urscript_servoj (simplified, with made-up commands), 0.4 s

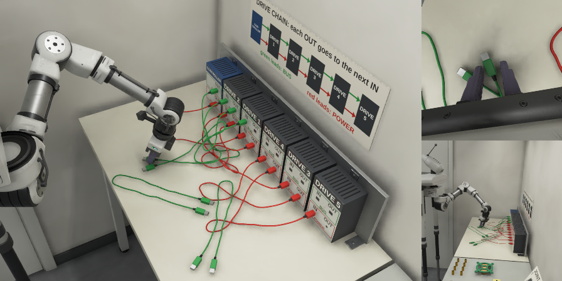R joints -65 117 118 111 -106 -77 -173, 624 201 21, -26 24 -94, 66 75 1, 29. Torso joints 610. Base. Camera 337 -820 1053, 32 66 -68, 90 -43 1
servoj([-1.1378, 2.0461, 2.0632, 1.9363, -1.8442, -1.3361, -3.0204])
rq_move(188)
set_torso([0.610])
set_base([0.000, 0.000, 0.0000])

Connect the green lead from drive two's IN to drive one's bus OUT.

rq_move(248)
